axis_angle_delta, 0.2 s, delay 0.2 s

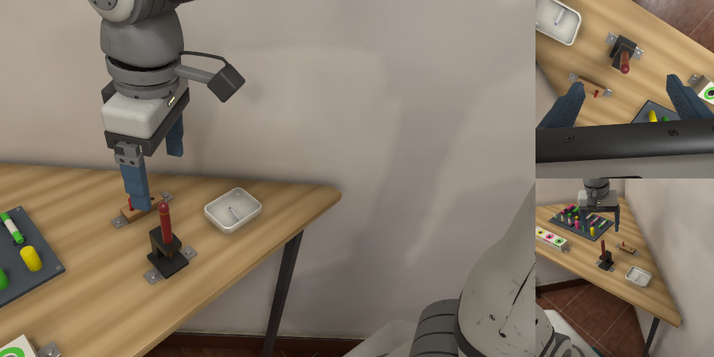R 421 178 202, 0 0 -100, -71 71 0, 92. Camera 77 282 523, 57 -46 -68, -55 -83 10

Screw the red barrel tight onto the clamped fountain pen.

position: 0.0 0.0 0.7; rotation: -0.49 0.87 0.00 0.1; gripper: 11.0
